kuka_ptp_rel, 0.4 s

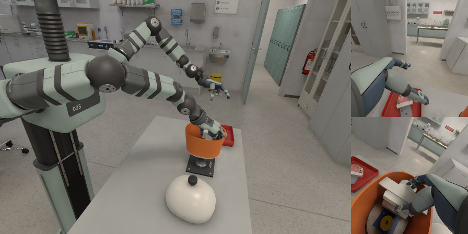R joints 112 -21 51 63 30 -2 8, 557 221 1023, -6 39 -92, 99 15 0, 55, tips 13 5 105, 21 74 105, 5 71 105, -8 37 47. L joints 159 45 -30 105 -23 7 11, 541 451 1102, 54 -54 -64, -72 -70 -1, 81, tips 13 11 103, 20 -86 105, 5 -90 105, -9 -34 55. Torso joints 800. Base. Camera 665 -438 1448, -33 82 -47, 92 40 4

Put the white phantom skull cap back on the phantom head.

R: PTP_REL {A1 0.94, A2 0.31, A3 0.47, A4 0.51, A5 0.31, A6 -0.41, A7 0.18}
R: GRIP(63.9)
R: SET_thumb({thumb_x -1.0, thumb_y -15.0, thumb_z 0.5})
R: SET_index({index_x 0.0, index_y 10.5, index_z -0.1})
R: SET_middle({middle_x 0.0, middle_y 10.8, middle_z 0.5})
L: PTP_REL {A1 0.12, A2 -0.04, A3 -0.09, A4 0.13, A5 -0.02, A6 0.05, A7 -0.03}
